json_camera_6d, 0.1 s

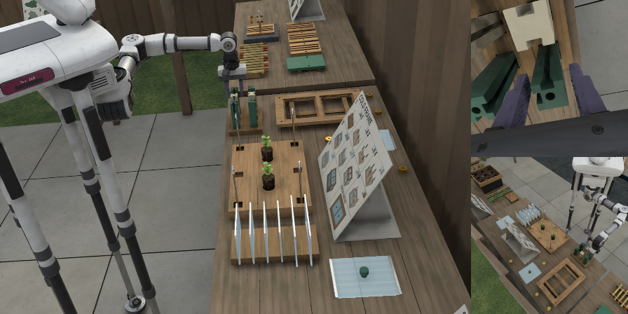R -1 -260 2057, 12 82 56, -99 8 9, 44. Base. Camera 1058, -11 -82 -56
{"arm": {"position": [-0.001, -0.260, 2.057], "rotation": [-0.027, 0.569, -0.822, -0.993, 0.080, 0.088], "gripper": 0.044}, "base": [0.000, 0.000, 0.000]}

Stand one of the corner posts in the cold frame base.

{"arm": {"position": [-0.001, -0.261, 2.057], "rotation": [-0.027, 0.570, -0.821, -0.993, 0.080, 0.089], "gripper": 0.004}, "base": [0.000, 0.000, 0.000]}
